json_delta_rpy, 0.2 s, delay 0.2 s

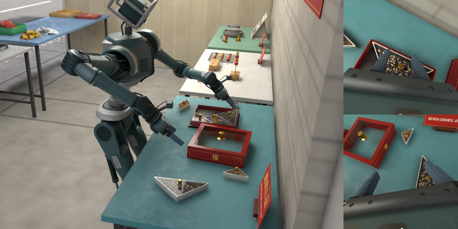R 388 -439 207, 63 33 -70, 47 -88 1, 110. L 575 221 112, 67 15 -73, 24 -97 1, 52. Base. Camera 658 -1761 903, -20 89 -41, 97 23 3

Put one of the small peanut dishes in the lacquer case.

{"left": {"position": {"x": -14.3, "y": 26.8, "z": -1.3}, "rotation": {"roll": -0.5, "pitch": 0.8, "yaw": 7.9}}}
